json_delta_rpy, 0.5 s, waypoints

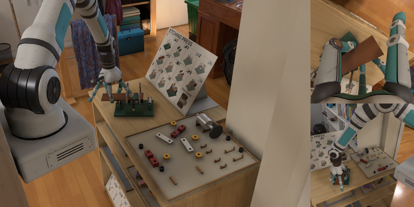R 503 362 75, 3 -3 -100, 64 77 -1, 59, tips 0 -38 146, 100 -32 140, 21 30 146, -21 30 146, -104 -34 137. Base. Camera -127 -704 842, 53 64 -55, 77 -64 -1

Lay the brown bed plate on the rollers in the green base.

{"arm": {"position": {"x": -0.2, "y": -0.1, "z": -8.2}, "rotation": {"roll": 0.3, "pitch": 0.7, "yaw": 0.0}, "grip": 0.28, "thumb": {"thumb_x": 0.0, "thumb_y": 16.8, "thumb_z": -6.7}, "index": {"index_x": 4.4, "index_y": -1.4, "index_z": -4.0}, "middle": {"middle_x": -7.0, "middle_y": -11.7, "middle_z": -4.7}, "ring": {"ring_x": 5.9, "ring_y": -12.6, "ring_z": -5.0}, "little": {"little_x": -4.7, "little_y": -1.5, "little_z": -4.4}}}
